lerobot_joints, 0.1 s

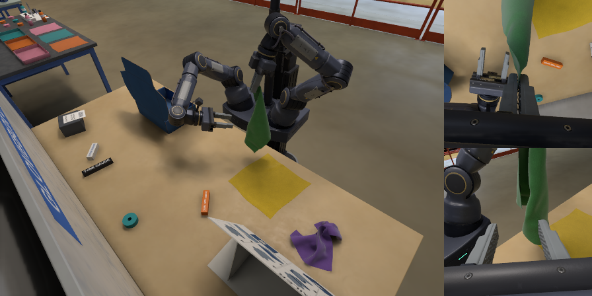R joints -15 58 8 55 44 102 -109, 453 99 1001, -69 68 -26, 70 71 0, 51. L joints 43 28 108 74 -50 109 -172, 411 190 1171, 31 -16 -94, 58 81 5, 2. Torso joints 390. Base. Camera 1095 649 1675, -52 -49 -70, -64 77 -6
{"right_j1.pos": -14.6, "right_j2.pos": 57.5, "right_j3.pos": 8.3, "right_j4.pos": 55.5, "right_j5.pos": 44.0, "right_j6.pos": 102.2, "right_j7.pos": -108.6, "right_grip.pos": 46, "left_j1.pos": 43.2, "left_j2.pos": 27.6, "left_j3.pos": 108.1, "left_j4.pos": 73.5, "left_j5.pos": -50.4, "left_j6.pos": 109.1, "left_j7.pos": -172.2, "left_grip.pos": 2, "t1.pos": 390.3, "forward.pos": 0.0, "left.pos": 0.0, "turn_left.pos": 0.0}

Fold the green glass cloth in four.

{"right_j1.pos": -14.6, "right_j2.pos": 57.5, "right_j3.pos": 8.3, "right_j4.pos": 55.5, "right_j5.pos": 44.0, "right_j6.pos": 102.2, "right_j7.pos": -108.6, "right_grip.pos": 46, "left_j1.pos": 43.3, "left_j2.pos": 27.6, "left_j3.pos": 108.2, "left_j4.pos": 73.6, "left_j5.pos": -50.4, "left_j6.pos": 109.1, "left_j7.pos": -172.2, "left_grip.pos": 0, "t1.pos": 390.3, "forward.pos": 0.0, "left.pos": 0.1, "turn_left.pos": 0.0}
